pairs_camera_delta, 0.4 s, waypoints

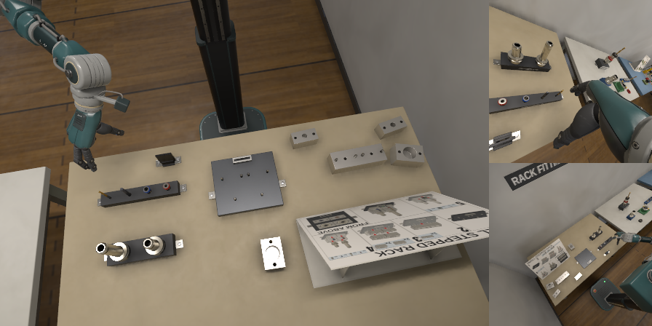R -372 -37 774, 5 37 93, -54 79 -29, 96, tips 15 -12 123, 23 106 124, 6 106 125, -10 40 66, -21 39 60. Base. Camera 869, -5 -37 -93

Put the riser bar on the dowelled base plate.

position x=+0 y=-2 z=+0 rotation rx=+0.0 ry=-0.4 rz=-0.5 thumb thumb_x=+0 thumb_y=+0 thumb_z=+0 index index_x=-1 index_y=+0 index_z=+0 middle middle_x=-1 middle_y=+0 middle_z=+0 ring ring_x=+0 ring_y=+0 ring_z=+0 little little_x=+0 little_y=+0 little_z=+0 | base forward=+11 left=+13 turn_left=+3.6
